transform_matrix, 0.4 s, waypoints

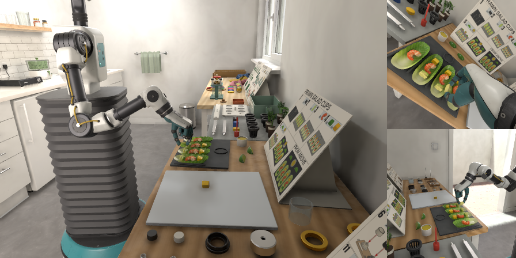R 469 -319 64, 0 -1 -100, 100 -5 0, 9, tips 15 29 124, 15 63 125, 7 44 63, -10 42 56, -22 42 51. Base. Camera 510 -1250 434, 0 95 -32, 100 -1 -2
matrix: 0.050 0.999 0.002 0.469 0.999 -0.050 -0.005 -0.319 -0.005 0.003 -1.000 0.064; gripper: 0.009; thumb: 0.015 0.029 0.124; index: 0.015 0.063 0.125; middle: 0.007 0.044 0.063; ring: -0.010 0.042 0.056; little: -0.022 0.042 0.051
base: 0.000 0.000 0.000

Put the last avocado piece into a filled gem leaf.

matrix: -0.533 0.846 0.002 0.482 0.846 0.533 0.007 -0.255 0.004 0.006 -1.000 0.065; gripper: 0.000; thumb: 0.015 0.039 0.122; index: 0.017 0.052 0.122; middle: 0.007 0.045 0.063; ring: -0.011 0.042 0.057; little: -0.021 0.042 0.051
